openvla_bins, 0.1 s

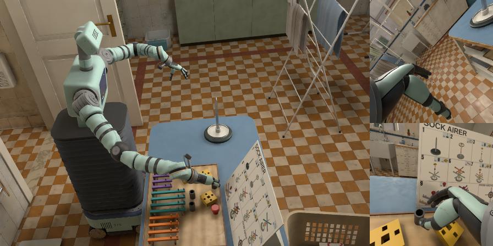R 121 265 1583, 36 32 88, 87 22 -44, 38, tips 13 14 104, 20 65 105, 5 65 105. L -39 -274 2166, 10 78 61, -99 10 4, 81, tips 13 10 103, 18 -89 104, 3 -90 105. Base. Camera 1256, -10 -78 -61

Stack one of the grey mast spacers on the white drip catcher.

128 128 128 128 128 128 119 128 128 128 128 128 128 128 128 128 128 128 128 128 128 128 255 128 128 128 128 128 128 128 128 128 128 128 128
